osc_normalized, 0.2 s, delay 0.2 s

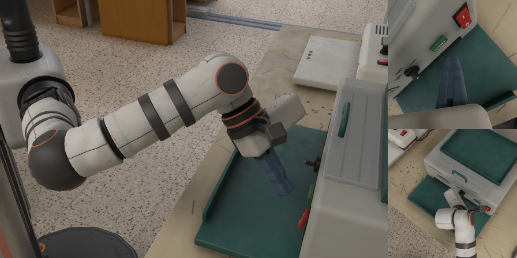R 389 -518 110, 34 -49 -80, -92 -35 -18, 0. Camera 64 -904 569, 32 75 -58, 92 -39 0

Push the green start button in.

[0.013, -0.036, 0.015, 0.004, 0.005, 0.033, 0.99]
